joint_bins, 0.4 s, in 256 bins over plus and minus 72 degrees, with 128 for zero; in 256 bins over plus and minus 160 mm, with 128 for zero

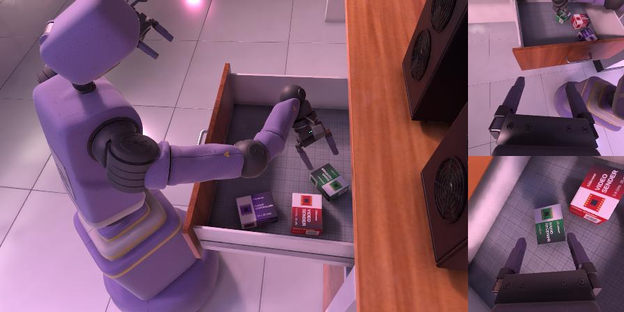R joints 78 29 -63 60 23 -109 -56, 491 -305 652, -6 -69 -72, -97 21 -13, 68. L joints 31 61 17 127 109 -83 158, 353 173 833, 34 -73 -59, -91 -42 1, 68. Torso joints 114. Camera 46 -589 1405, 31 49 -82, 76 -64 -10

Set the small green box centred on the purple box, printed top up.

132 117 123 100 127 134 115 255 128 128 128 128 128 128 128 255 128
